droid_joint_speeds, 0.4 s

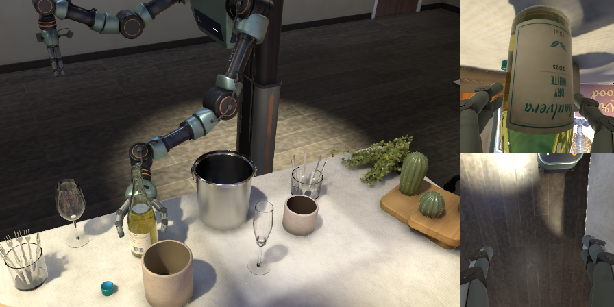R joints 57 0 58 0 -116 -90, 657 -237 1044, 0 0 -100, 0 100 0, 126, tips 0 -75 146, 12 74 147, -12 74 147. L joints 25 13 52 -54 -60 -1, 599 561 848, 30 85 -44, -94 34 0, 101, tips 0 60 145, 12 -57 147, -12 -57 147. Torso joints 770. Camera 838 1494 1717, -40 -73 -55, -88 47 3

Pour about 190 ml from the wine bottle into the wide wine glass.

[0.00, 0.00, 0.00, 0.00, 0.00, 0.00, 0.00, 0.000, 0.000, 0.000, 0.000, 0.000, 0.000, 0.000, 0.000, 0.000, 0.12, 0.04, -0.26, -0.05, 0.12, 0.11, 0.30, 0.000, -0.013, 0.000, 0.000, 0.015, 0.000, 0.000, 0.015, 0.000, 0.000]
